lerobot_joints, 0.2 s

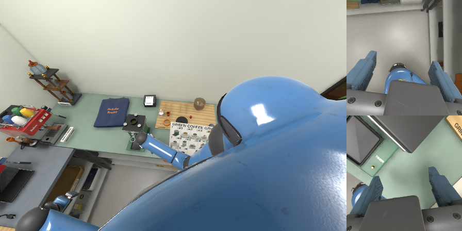R joints -23 1 92 -14 -83 14, 474 -106 898, 26 -16 -95, 14 -97 20, 83. L joints 30 -11 129 0 -98 0, 376 387 1032, 29 18 -94, 50 -87 -1, 94. Torso joints 826. Base. Head -38 55. Camera 87 -45 1741, 45 -35 -82, -62 -79 0
{"right_j1.pos": -23.3, "right_j2.pos": 1.5, "right_j3.pos": 92.1, "right_j4.pos": -14.4, "right_j5.pos": -83.2, "right_j6.pos": 13.9, "right_grip.pos": 89, "left_j1.pos": 29.7, "left_j2.pos": -11.0, "left_j3.pos": 128.7, "left_j4.pos": -0.4, "left_j5.pos": -97.7, "left_j6.pos": 0.2, "left_grip.pos": 100, "t1.pos": 826.1, "forward.pos": 0.0, "left.pos": 0.0, "turn_left.pos": 0.0, "pan.pos": -38.0, "tilt.pos": 55.0}

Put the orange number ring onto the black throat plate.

{"right_j1.pos": -16.9, "right_j2.pos": 2.5, "right_j3.pos": 92.6, "right_j4.pos": -10.4, "right_j5.pos": -85.4, "right_j6.pos": -1.1, "right_grip.pos": 89, "left_j1.pos": 29.7, "left_j2.pos": -10.9, "left_j3.pos": 128.6, "left_j4.pos": -0.5, "left_j5.pos": -97.7, "left_j6.pos": 0.2, "left_grip.pos": 100, "t1.pos": 826.0, "forward.pos": 0.1, "left.pos": 0.1, "turn_left.pos": 0.0, "pan.pos": -38.0, "tilt.pos": 55.0}
